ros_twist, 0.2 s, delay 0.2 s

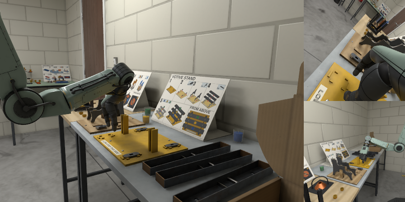R 482 244 51, 7 2 -100, -16 99 1, 28, tips 20 23 149, 20 89 150, 8 52 89, -14 49 80. Base. Camera 292 -689 329, 37 91 -18, 93 -38 1

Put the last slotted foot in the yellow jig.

twist: {linear: {x: -0.020, y: 0.212, z: -0.008}, angular: {x: -0.01, y: 0.16, z: 0.00}}
gripper: {position: 0.023}
thumb: {thumb_x: 0.000, thumb_y: -0.010, thumb_z: 0.004}
index: {index_x: 0.000, index_y: 0.008, index_z: 0.004}
middle: {middle_x: 0.000, middle_y: 0.000, middle_z: 0.010}
ring: {ring_x: 0.000, ring_y: -0.005, ring_z: 0.010}
cmd_vel: {linear: {x: 0.000, y: 0.000}, angular: {z: 0.00}}
